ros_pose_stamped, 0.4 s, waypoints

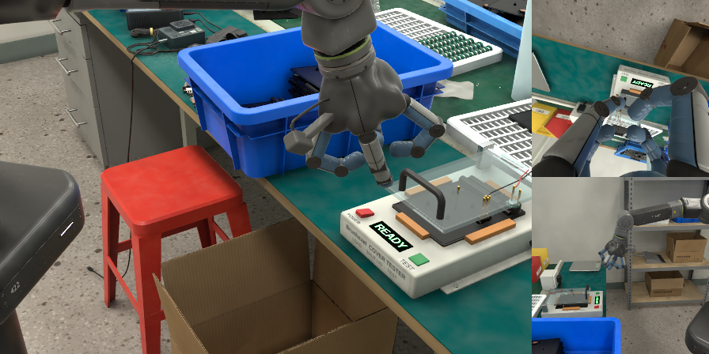R 572 119 941, 28 15 -95, -23 97 8, 7, tips 0 0 147, 23 0 109, 0 23 108, -23 0 109. Camera 648 -595 1382, -25 81 -53, 96 28 -2
pose: {position: {x: 0.5718, y: 0.1194, z: 0.9414}, orientation: {x: -0.108, y: 0.981, z: 0.060, w: 0.151}}
gripper: {position: 0.0075}
thumb: {thumb_x: 0.0000, thumb_y: -0.0005, thumb_z: 0.1468}
index: {index_x: 0.0231, index_y: 0.0003, index_z: 0.1088}
middle: {middle_x: 0.0001, middle_y: 0.0230, middle_z: 0.1081}
ring: {ring_x: -0.0226, ring_y: -0.0001, ring_z: 0.1087}

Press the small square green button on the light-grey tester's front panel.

pose: {position: {x: 0.6086, y: 0.1580, z: 0.8644}, orientation: {x: -0.160, y: 0.955, z: 0.093, w: 0.233}}
gripper: {position: 0.0074}
thumb: {thumb_x: 0.0000, thumb_y: -0.0003, thumb_z: 0.1462}
index: {index_x: 0.0232, index_y: 0.0003, index_z: 0.1087}
middle: {middle_x: 0.0000, middle_y: 0.0235, middle_z: 0.1088}
ring: {ring_x: -0.0227, ring_y: -0.0002, ring_z: 0.1086}
